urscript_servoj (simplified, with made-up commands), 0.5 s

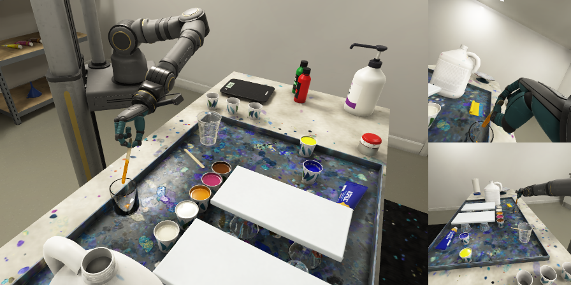R joints 22 74 -79 109 -112 -4 -144, 19 -551 168, -15 -61 -78, -78 -41 47, 0, tips 15 32 91, 17 43 92, 6 38 53. Torso joints 509. Camera 27 -1128 585, 27 77 -58, 95 -29 5
servoj([0.3843, 1.2862, -1.3784, 1.9052, -1.9476, -0.0770, -2.5138])
rq_move(255)
set_thumb([0.015, 0.032, 0.091])
set_index([0.017, 0.043, 0.092])
set_middle([0.006, 0.038, 0.053])
set_torso([0.509])

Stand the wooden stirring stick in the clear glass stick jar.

servoj([0.4836, 1.2460, -1.1976, 1.8812, -1.9523, 0.0969, -2.5266])
set_thumb([0.016, 0.038, 0.088])
set_index([0.017, 0.037, 0.088])
